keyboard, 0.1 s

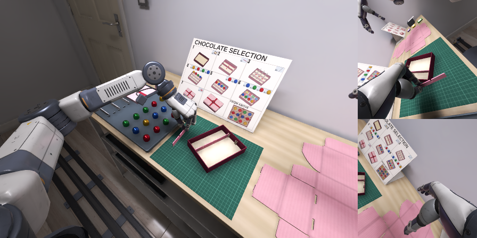R 420 210 245, 0 100 0, 27 0 96, 96, tips 15 -12 123, 21 106 124, 4 106 125, -13 107 122, -28 104 102. L 25 411 375, 10 99 -2, -89 10 45, 0, tips 15 -40 124, 16 -53 126, 6 -44 69, -10 -41 61, -22 -40 55. Base. Head 15 44. Camera 482, 0 70 72, 100 0 0

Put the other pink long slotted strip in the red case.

L> d18 f1 s9 e4 l1
